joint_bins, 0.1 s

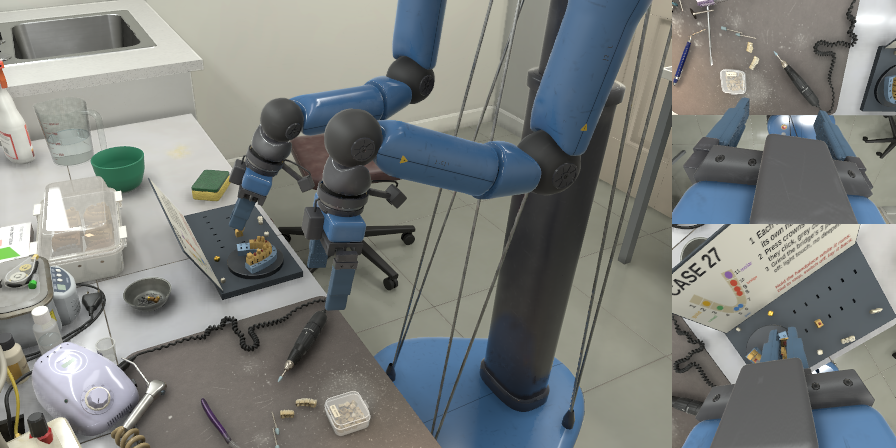R joints -14 0 97 -16 -78 39, 508 -175 93, 38 -19 -91, -41 -91 2, 13. L joints -8 4 109 0 -102 -3, 482 157 164, 17 -3 -98, -19 -98 0, 94. Torso joints 754. Base. Camera 795 811 716, -38 -76 -53, -89 45 -1

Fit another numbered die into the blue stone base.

128 128 123 131 134 121 24 128 128 128 128 128 128 255 128 128 128 128
